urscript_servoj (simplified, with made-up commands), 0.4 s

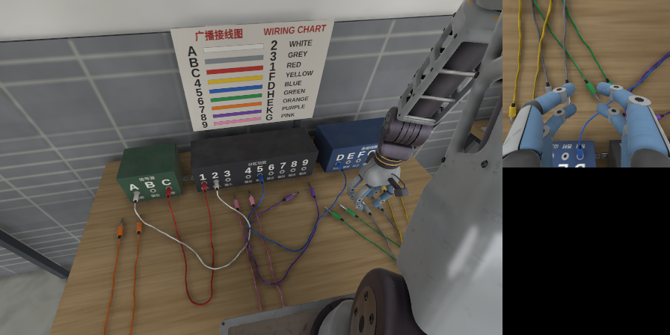R joints 32 32 130 -3 21 -121, 577 -217 88, -5 1 -100, -3 100 1, 32, tips 19 -24 147, 18 24 147, -18 24 147, -18 -24 147. Torso joints 486. Base. Head -10 47. Camera 251 176 637, 68 -12 -73, -17 -99 0
servoj([0.5635, 0.5549, 2.2751, -0.0523, 0.3586, -2.1174])
rq_move(191)
set_thumb([0.019, -0.024, 0.147])
set_index([0.018, 0.024, 0.147])
set_middle([-0.018, 0.024, 0.147])
set_ring([-0.018, -0.024, 0.147])
set_torso([0.486])
set_base([0.000, 0.000, 0.0000])
set_head([-0.1713, 0.8162])

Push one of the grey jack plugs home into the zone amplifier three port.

servoj([0.6599, 0.6259, 2.2301, -0.1041, 0.3349, -2.1638])
rq_move(192)
set_base([0.000, 0.000, -0.0004])
